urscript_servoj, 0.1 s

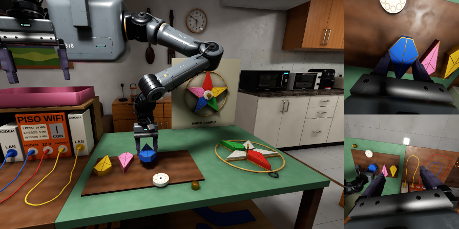R joints 120 4 -114 96 -62 26 -22, 459 35 378, 2 6 -100, 42 -91 -4, 94. L joints 46 60 -91 122 -64 -39 -31, 260 260 61, 2 0 -100, 12 -99 0, 58. Torso joints 721. Base. Camera 885 326 396, -96 6 -27, 6 100 0
servoj([2.0938, 0.0740, -1.9829, 1.6687, -1.0847, 0.4592, -0.3850]) # right
rq_move(0) # right
servoj([0.8069, 1.0501, -1.5939, 2.1277, -1.1095, -0.6835, -0.5370]) # left
rq_move(97) # left
set_torso([0.721])
set_base([0.000, 0.000, 0.0000])

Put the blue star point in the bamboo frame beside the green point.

servoj([0.8161, 1.2255, -1.5798, 2.2540, -1.0667, -0.7060, -0.6567]) # left
rq_move(107) # left
set_base([0.000, 0.000, 0.0002])
